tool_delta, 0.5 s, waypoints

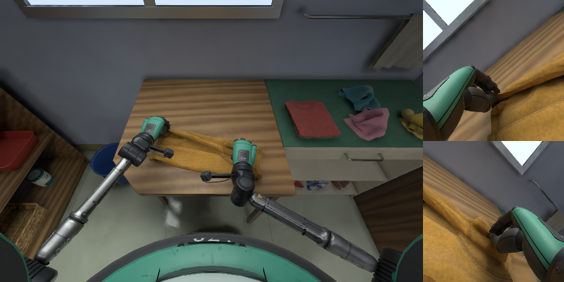R 97 540 335, 9 85 52, 15 -53 83, 0, tips 15 49 121, 18 59 126, 4 56 125, -13 51 122, -28 53 110. L -190 551 444, 8 85 52, -15 52 -84, 0, tips 13 -49 121, 22 -57 126, 3 -57 125, -13 -50 122, -27 -52 109. Base. Head 0 52. Camera 1361, 0 82 57, 100 0 0

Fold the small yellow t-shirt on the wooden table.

R500501497500500500532t501474504i503511499m500514500r500518500l501517500 L500498497500500500532t502526504i499488499m501487500r500482500l499481500 E501500
